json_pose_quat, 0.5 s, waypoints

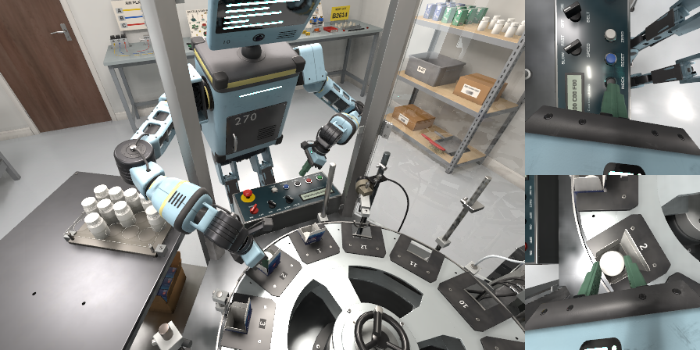R 580 -229 223, 4 48 -88, 100 5 8, 41. L 265 127 166, -16 -45 -88, -94 35 -1, 0. Base. Camera 957 -418 904, -68 34 -65, 47 88 -2
{"right": {"position": [0.580, -0.229, 0.223], "rotation": [0.151, -0.660, -0.710, -0.195], "gripper": 0.041}, "left": {"position": [0.265, 0.127, 0.166], "rotation": [0.199, 0.552, -0.796, 0.145], "gripper": 0.000}, "base": [0.000, 0.000, 0.000]}

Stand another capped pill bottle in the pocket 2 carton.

{"right": {"position": [0.578, -0.228, 0.231], "rotation": [0.153, -0.660, -0.709, -0.196], "gripper": 0.056}}
